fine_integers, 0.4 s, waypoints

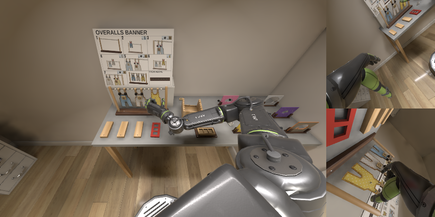R 546 -240 153, 88 -47 2, 47 88 -4, 55, tips 15 -2 124, 15 92 124, 6 44 74, -10 40 67, -22 39 60. L 328 483 239, 0 -1 -100, -81 58 -1, 96, tips 15 12 123, 21 -106 124, 4 -106 125, -13 -107 122, -28 -104 102. Base. Head -30 44. Camera 93 -40 563, 63 -36 -69, -49 -87 0
54644,-24014,15254,3489,15289,-4195,5487,1493,-195,12427,1465,9181,12354,584,4404,7435,-1007,3967,6655,-2170,3880,6005,32760,48298,23913,14328,-27950,161,9600,1505,1200,12308,2109,-10565,12424,399,-10618,12530,-1253,-10690,12154,-2814,-10436,10222,0,0,0,-5166,7674

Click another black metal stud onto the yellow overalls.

51848,-23711,15107,4171,16886,-3877,2650,1601,1833,10647,1620,7189,10739,586,4402,7423,-1016,3971,6705,-2140,3900,6037,32771,48311,23904,14329,-27953,154,9600,1505,1200,12308,2109,-10565,12424,399,-10618,12530,-1253,-10691,12154,-2814,-10436,10222,19,-6,-3,-5161,7671
